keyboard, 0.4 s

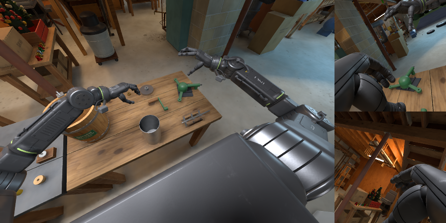R 82 307 469, -80 56 20, -49 -81 33, 81, tips 13 -10 103, 18 89 104, 3 90 105, -10 90 102, -24 88 86. L -149 393 341, 48 86 17, -52 44 -73, 34, tips 13 -16 104, 18 -63 105, 3 -63 105, -10 -64 102, -23 -65 91. Base. Camera 695, 0 83 56, 100 0 0

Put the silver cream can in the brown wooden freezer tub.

L> d38 f24 s21 e12 j10 x1
